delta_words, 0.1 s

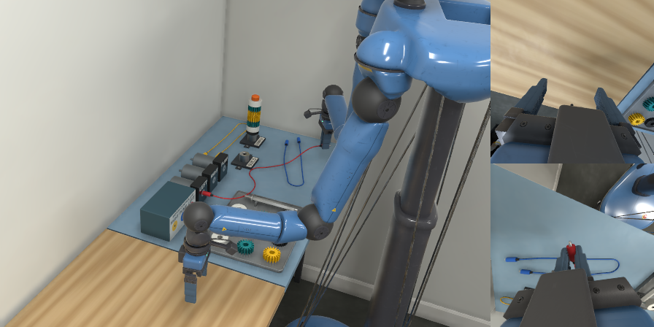R 397 1059 1931, 0 100 0, 17 0 -98, 14. L -60 1030 1068, 0 100 0, 20 0 98, 94. Base. Camera 2012, 4 52 85, 100 -7 0

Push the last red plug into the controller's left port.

R left 32 up 21 near 18 ccw 9 close 14 L right 0 B500500500
